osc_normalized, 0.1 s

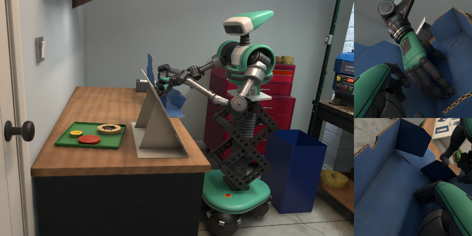R 540 -32 854, 15 2 -99, 9 100 3, 96, tips 13 -14 122, 20 105 125, 3 105 125, -12 107 122, -28 105 102. L 563 63 924, 47 -29 -84, -9 92 -37, 30, tips 19 -16 107, 16 -78 107, 6 -43 74, -10 -40 66, -21 -39 59. Base. Camera 854 1798 1303, -22 -93 -28, -98 20 8

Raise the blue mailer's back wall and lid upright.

[0.000, 0.000, 0.000, 0.000, 0.000, 0.000, -1.00, 0.000, 0.000, 0.000, 0.000, 0.000, 0.000, 0.000, 0.000, 0.000, 0.000, 0.000, 0.000, 0.000, 0.000, 0.000, 0.002, 0.002, 0.001, 0.000, -0.017, 0.000, 0.35, 0.000, 0.000, 0.000, 0.000, 0.000, 0.000, 0.000, 0.000, 0.000, 0.000, 0.000, 0.000, 0.000, 0.000, 0.000, 0.000, 0.000, 0.000]
